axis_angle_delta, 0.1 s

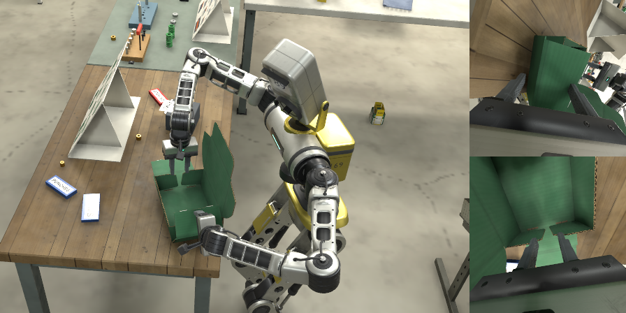R 398 -122 945, 1 0 -100, 100 4 1, 39. L 389 154 947, 4 -81 -59, 2 -59 81, 85. Base. Camera 671 1251 2199, -25 -72 -65, -96 26 7

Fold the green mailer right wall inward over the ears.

right position: -0.1 -0.1 -0.6; rotation: -0.41 0.91 0.00 0.5; gripper: 4.0
left position: 0.0 0.0 -0.1; gripper: 8.5
base: 0.0 0.0 0.0
